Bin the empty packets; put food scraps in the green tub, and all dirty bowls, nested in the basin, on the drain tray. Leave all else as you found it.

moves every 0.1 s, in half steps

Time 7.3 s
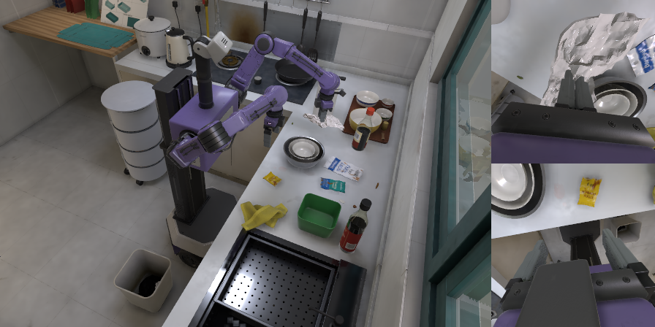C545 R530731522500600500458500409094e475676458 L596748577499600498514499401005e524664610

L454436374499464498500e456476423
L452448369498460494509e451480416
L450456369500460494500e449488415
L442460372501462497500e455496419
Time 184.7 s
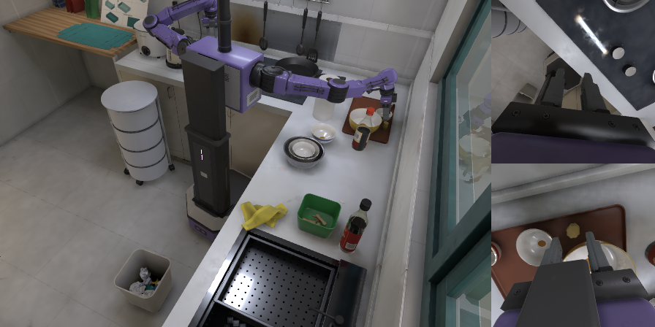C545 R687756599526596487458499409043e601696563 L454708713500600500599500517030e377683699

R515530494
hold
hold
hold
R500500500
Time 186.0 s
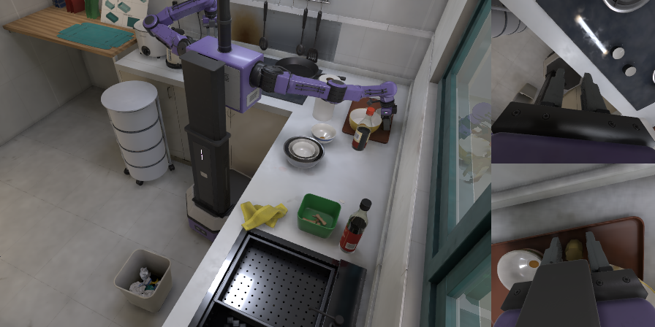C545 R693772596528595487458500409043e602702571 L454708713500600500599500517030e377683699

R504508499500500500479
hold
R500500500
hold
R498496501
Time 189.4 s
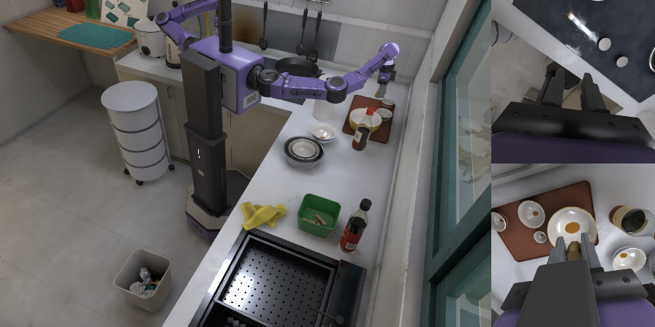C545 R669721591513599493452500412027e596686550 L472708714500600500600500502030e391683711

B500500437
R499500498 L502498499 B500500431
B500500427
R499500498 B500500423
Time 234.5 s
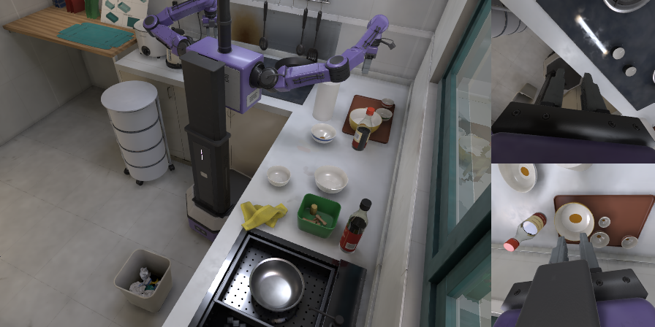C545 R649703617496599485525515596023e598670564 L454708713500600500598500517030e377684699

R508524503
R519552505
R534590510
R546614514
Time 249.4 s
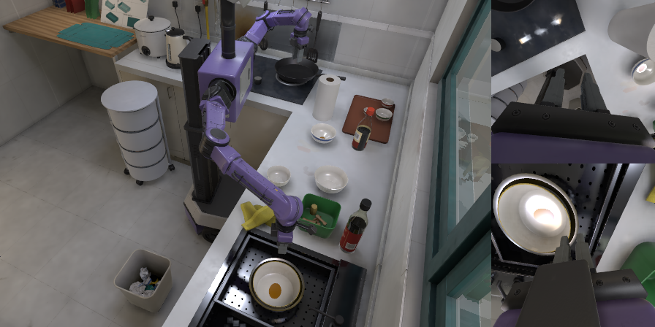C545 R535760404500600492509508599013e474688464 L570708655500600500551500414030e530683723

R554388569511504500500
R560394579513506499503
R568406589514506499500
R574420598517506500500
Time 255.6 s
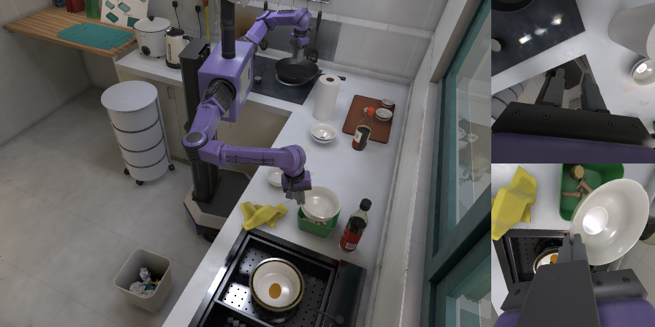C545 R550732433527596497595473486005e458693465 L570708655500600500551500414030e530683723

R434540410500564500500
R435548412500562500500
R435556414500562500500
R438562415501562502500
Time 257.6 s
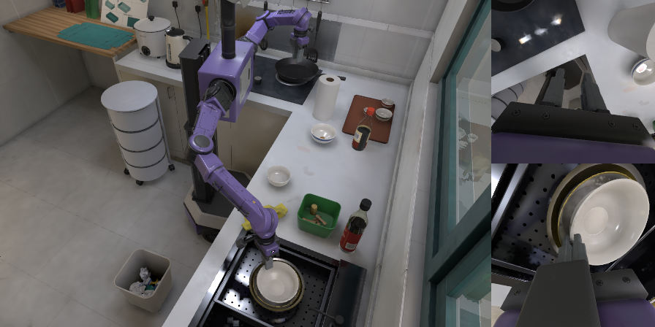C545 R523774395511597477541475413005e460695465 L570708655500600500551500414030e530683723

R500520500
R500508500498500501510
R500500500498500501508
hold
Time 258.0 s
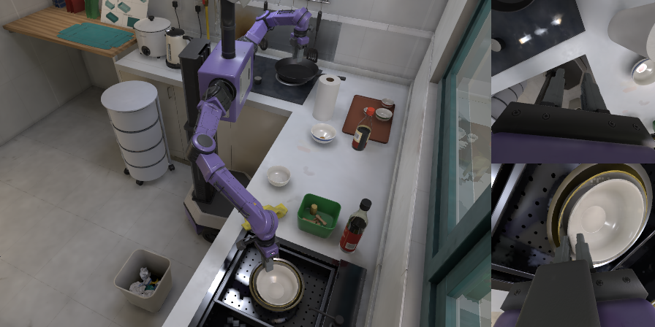C545 R523776395511597477541474413013e462695465 L570708655500600500551500414030e530683723

hold
hold
hold
R498476505
R497452514500498500500
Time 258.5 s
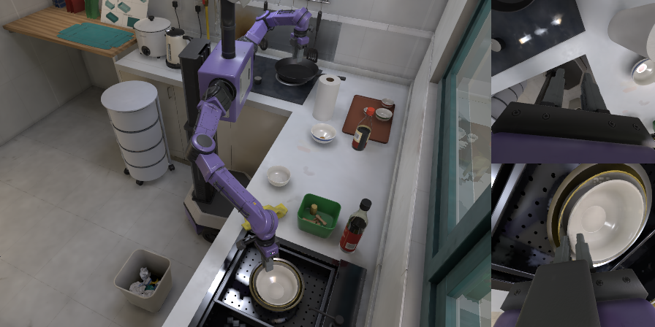C545 R523775395511597477541474413013e461695465 L570708655500600500551500414030e530683723

R504430533500494500500
R511422554500488500500e449526512
R526420582500478500500
R537424604500470500500
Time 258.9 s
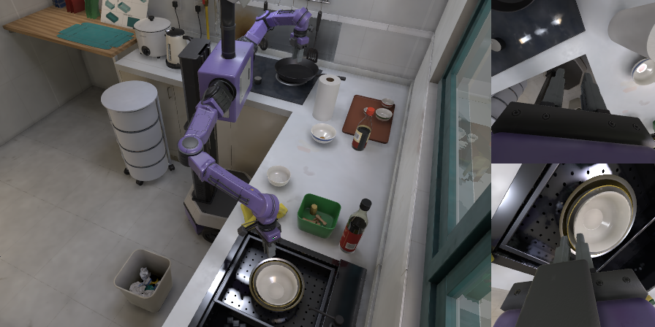C545 R525762404513597477547474416013e451700467 L570708655500600500551500414030e530683723

R548430619500466500500
R550438624500464500500
R552446630500462500500
R553452632500460500503
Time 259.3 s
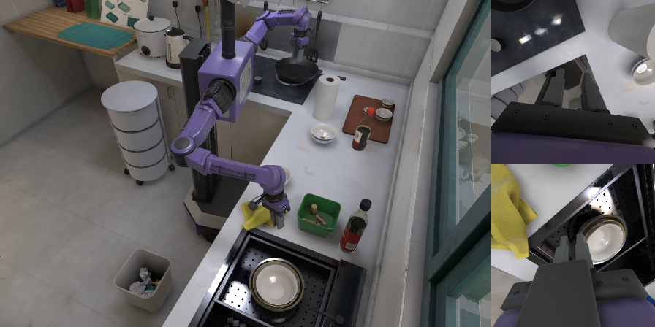C545 R534750426518596480565473429013e446703469 L570708655500600500551500414030e530683723

R554458636500460500500
R554464636502458499500
R555472637503458501500
R554476640503458501500
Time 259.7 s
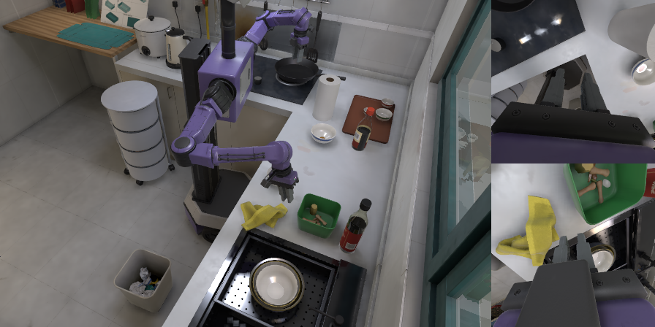C545 R543743450523596484581472448016e448701469 L570708655500600500551500414030e530683723

R555482642502458499500
R555484642502458499504
R555488642502458499500
R555492642502458499500
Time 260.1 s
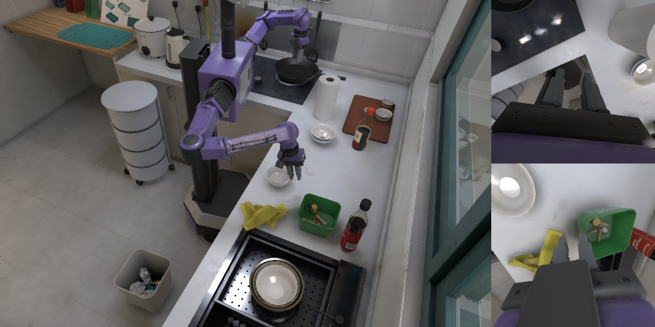C545 R553739476526596491591472470020e457695466 L570708655500600500551500414030e530683723

R555498644502458499500
R554500644502458499503
R554504644502458499500e600444503
R553508643502458499500e608454511
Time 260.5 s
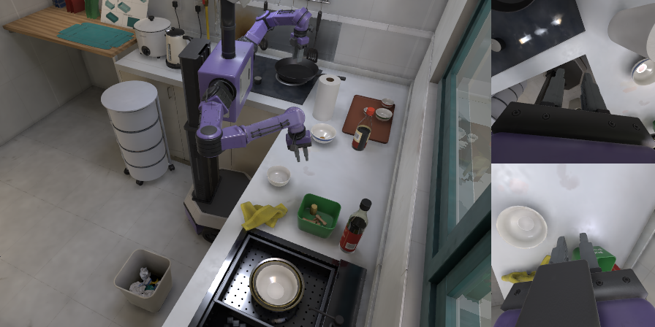C545 R563739501528596497596472495023e473684465 L570708655500600500551500414030e530683723

R553512643502458499500e617456522
R553516643502458499500e618462530
R551522643502458499500
R550528641504458499500
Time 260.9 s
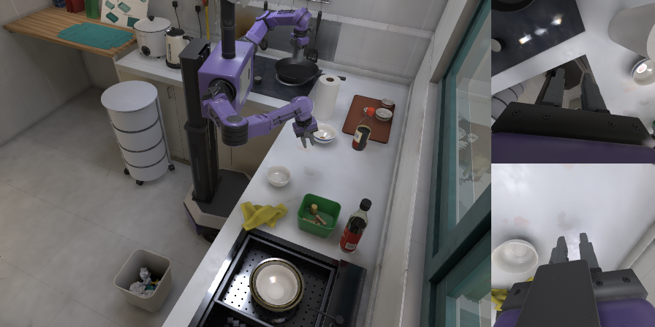C545 R573741527528596504594471520023e495677470 L570708655500600500551500414030e530684723

R549536640504460499500
R549542638504460499500
R547548634502462499500
R544550625502464499500
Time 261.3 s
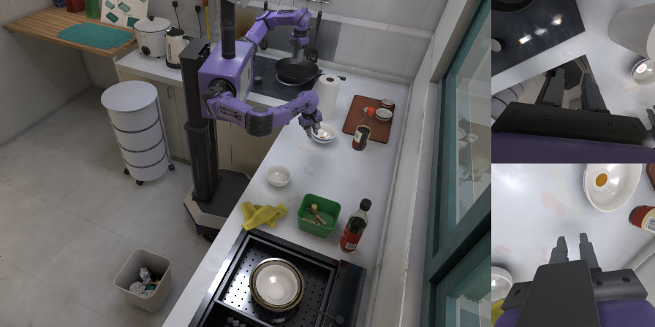C545 R582748551526596512586471542023e516676482 L570708655500600500551500414030e530683723

R535546602502470499500
R523536575502478499500
R513522542502488499500
R505510517502494499500
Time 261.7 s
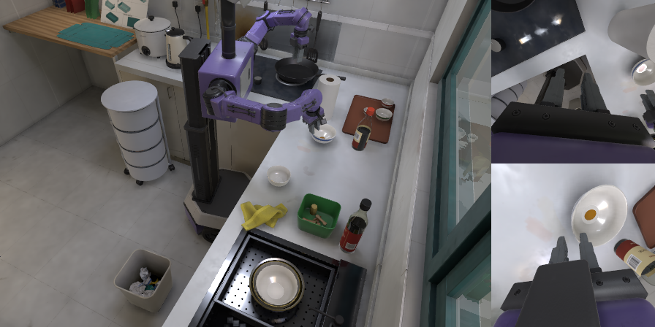C545 R588755566524596516578471555023e527680492 L570708655500600500551500414030e530684723

hold
hold
hold
R506520504
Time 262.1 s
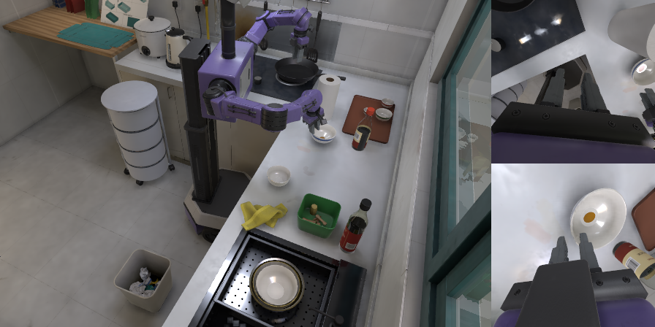C545 R588755567524596517578470555023e527680492 L570708655500600500551500414030e530684723

R509538507
R512546508
R512540508
R509534505
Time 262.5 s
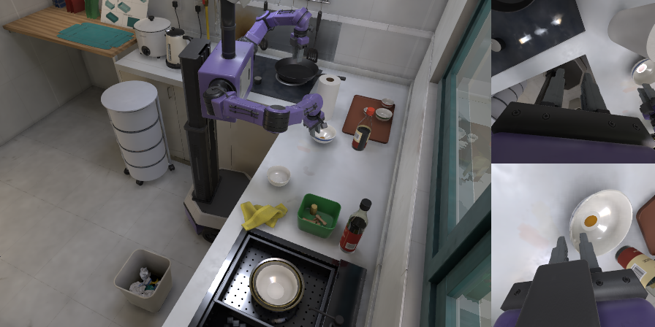C545 R590761568524596517578471555023e530684494 L570708655500600500551500414030e530684723

R507530506
R503520503
hold
hold
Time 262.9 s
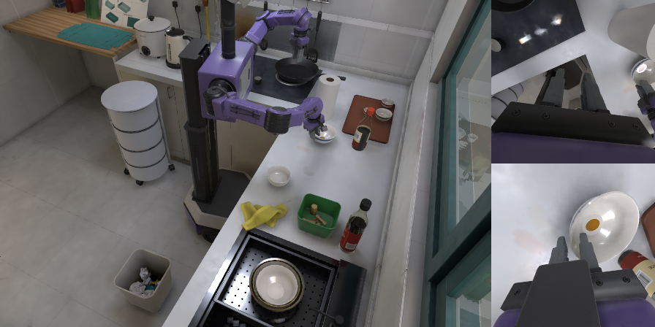C545 R591766569524596517578471555023e531686495 L570708655500600500551500414030e530684723

hold
R500498500500500500477
hold
hold
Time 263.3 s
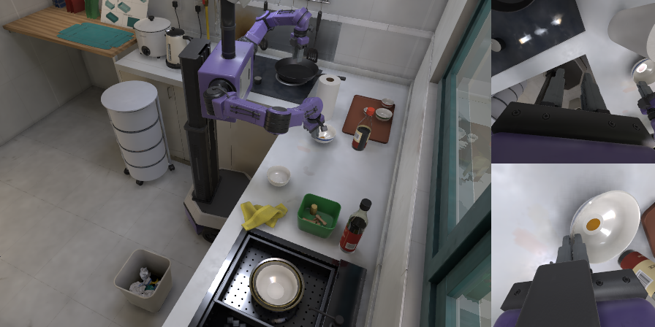C545 R591766569524596517578471555006e531686495 L570708655500600500551500414030e530684723

R500500500
R500490500
R500474500
R500460500
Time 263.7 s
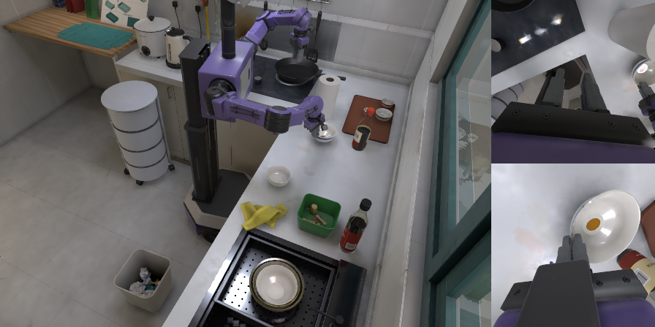C545 R591764569524596517578471555006e531685495 L570708655500600500551500414030e530684723

R500456500
R500464500
R500478500
hold
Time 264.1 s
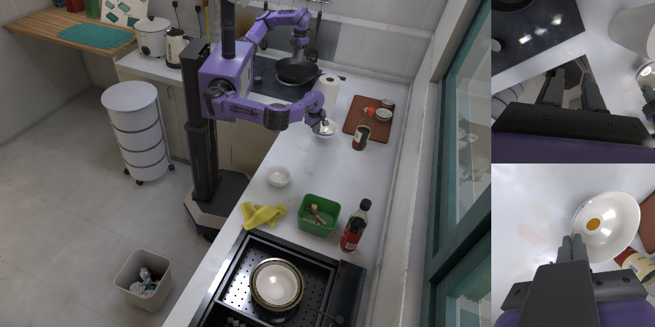C545 R591758569524596517578471555006e530682495 L570708655500600500551500414030e530684723

hold
hold
R490488476502508499500
R480478450502518499500
R468464416502530499500
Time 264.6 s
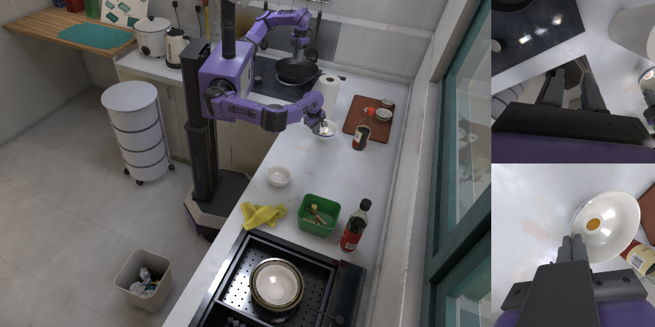C545 R589756563525596516582470550006e527681491 L570708656500600500551500414030e530684723

R459458393500538500500
R456452380498542501500
R455452376498544501500
R456454375499546503500
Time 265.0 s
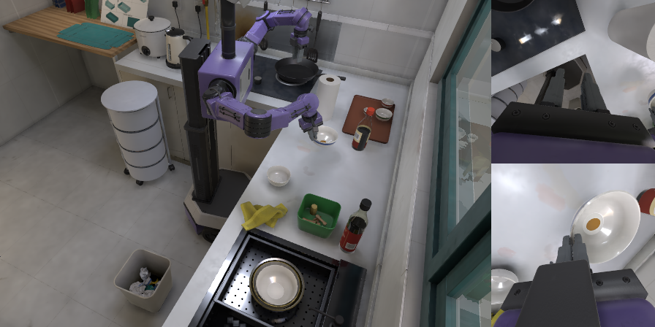C545 R581747541528596508592470526006e512677479 L570708655500600500551500414030e530684723

R456456373501546502500
R455460372501548502500
R456462369500548500500
R456464369498548501500
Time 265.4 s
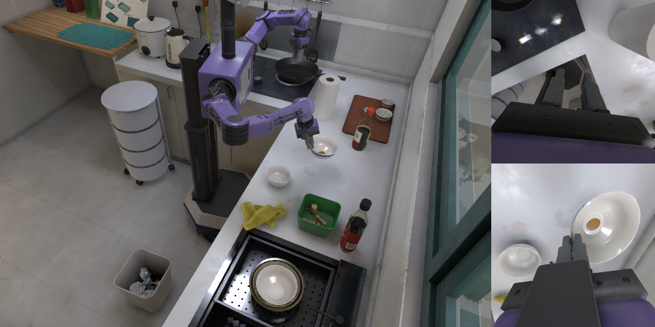C545 R573740518529596500596471497006e492677469 L570708655500600500551500414030e530684723

R458466368499548503500
R458470368499550503500
R459476366499552503500
R458480364498552501500
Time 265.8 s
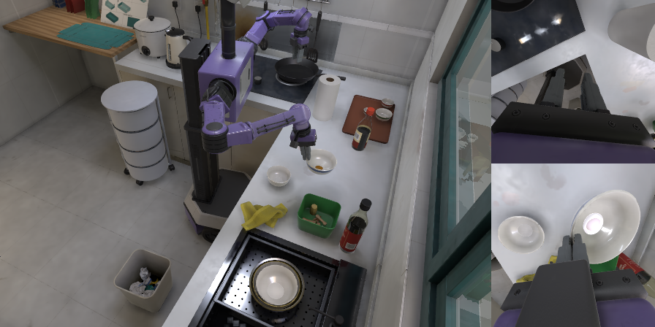C545 R565735494526596491590472467006e476682465 L570708655500600500551500414030e530684723

R458484364498552501500
R458488364500552500500
R458492364501552502500
R458500364501550502500
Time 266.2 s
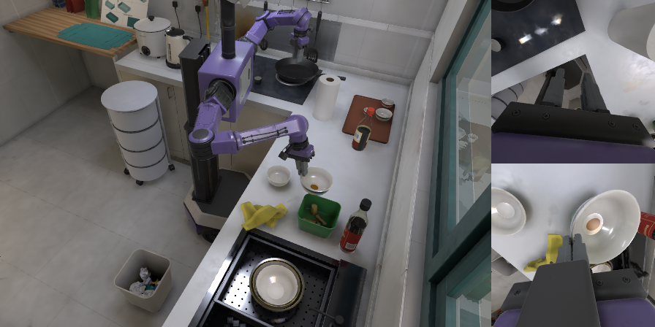C545 R558733469521596484575474440006e464689465 L570708655500600500551500414030e530684723

R458506364499550503500
R458514364498550501500
R458518364498552501500
R458526368500550500500
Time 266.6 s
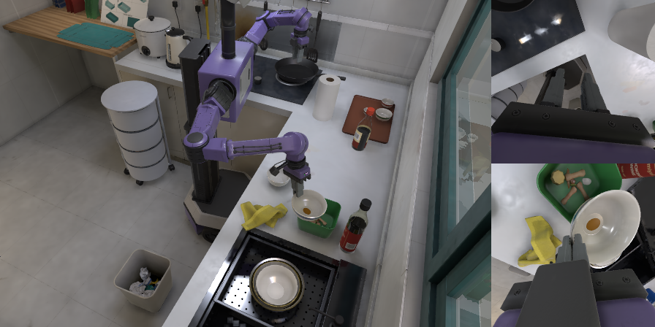C545 R550736444515597479553474419006e459693465 L570708655500600500551500414030e530684723

R456532369501548502500
R456542373499548503500
R456548375498548501500
R456554380498546501500
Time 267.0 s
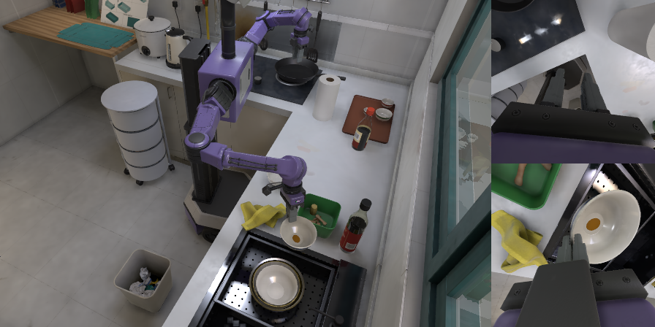C545 R543743424508597477529476408006e460693465 L570708655500600500551500414030e530684723

R455560382498544501500
R455566387498542501500
R455568393498540501500
R462560412497534499500
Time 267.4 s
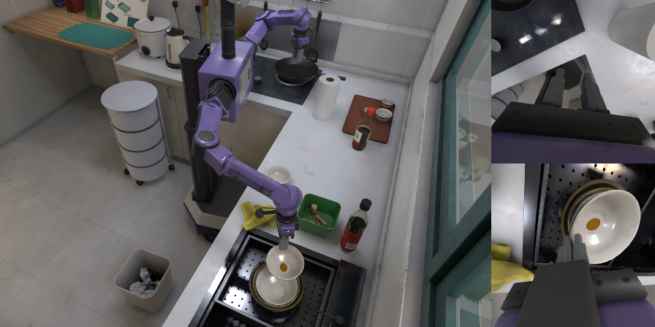C545 R535755404501597477504477403006e466691464 L570708655500600500551500414030e530684723

R471546434497526499500
R483526464
R493508483498506501500
hold
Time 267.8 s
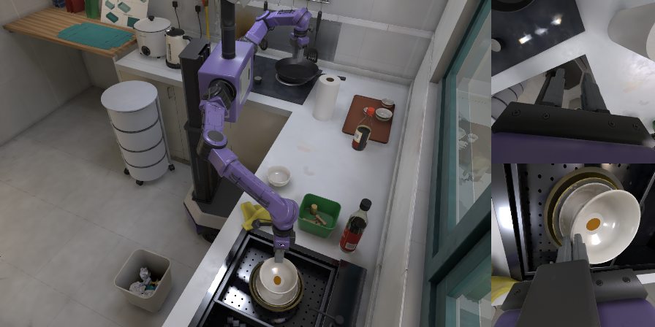C545 R531762395498597476492476403006e472690464 L570708655500600500551500414030e530684723

R500498500
hold
R500502500498500501500
R499518498
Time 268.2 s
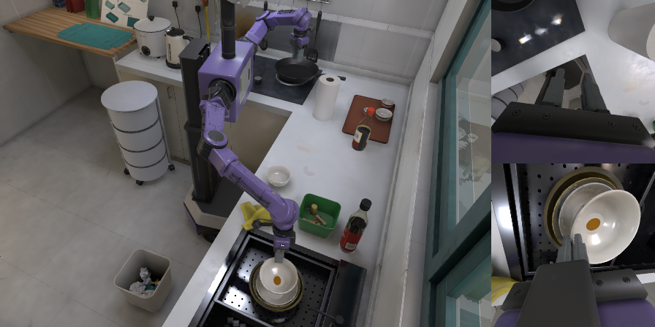C545 R531762395498597476492476403006e472690464 L570708655500600500551500414030e530684723

R500540496
R500556494
R500558496
R501548497
